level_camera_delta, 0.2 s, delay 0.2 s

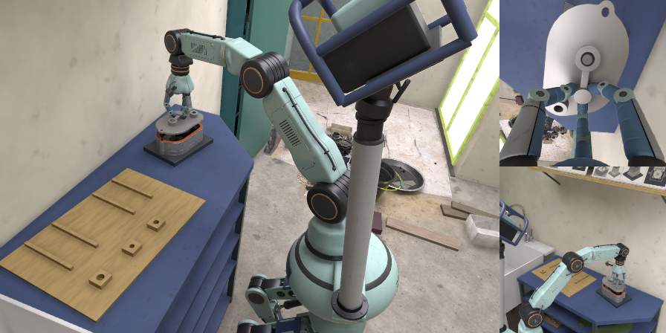R -179 618 1127, 0 100 -3, -74 2 68, 19, tips 0 -17 146, 15 9 146, -16 9 146. Base. Camera 1607, 7 59 81, 99 -11 0

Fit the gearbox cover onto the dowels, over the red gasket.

R500519500500500500485t500522487i474486482m527484482 B500500500
